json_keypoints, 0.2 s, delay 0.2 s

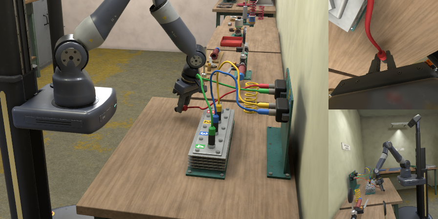R 409 193 41, -24 13 -96, -50 -86 0, 19. Base. Camera 673 -1360 659, -20 91 -37, 98 21 0
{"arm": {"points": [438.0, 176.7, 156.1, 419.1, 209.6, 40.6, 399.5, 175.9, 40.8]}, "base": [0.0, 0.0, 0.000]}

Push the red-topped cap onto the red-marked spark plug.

{"arm": {"points": [449.4, 178.5, 201.1, 448.1, 185.9, 80.9, 437.0, 169.3, 81.7]}, "base": [0.1, 0.0, 0.000]}
